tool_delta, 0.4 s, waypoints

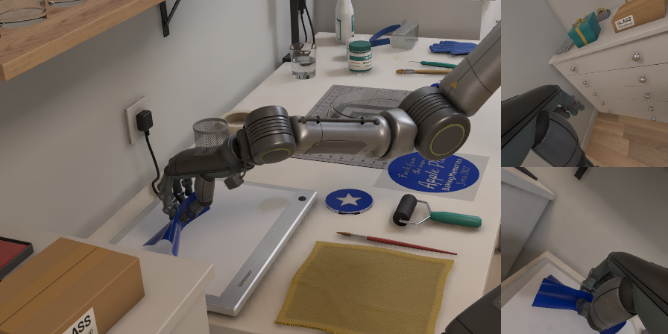R -165 652 1131, -27 95 15, -88 -31 37, 0, tips 19 53 144, 25 69 147, 5 71 147, -15 70 145, -33 72 130. L 178 515 491, 0 100 0, 93 0 37, 114, tips 18 13 147, 25 -124 148, 5 -124 149, -15 -125 145, -33 -123 122. Camera 751, -3 45 89, 100 7 0

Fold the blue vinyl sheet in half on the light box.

R489515506465493516500t500502499i500497499m500501500r500500500l500500500 L500500500500500500500
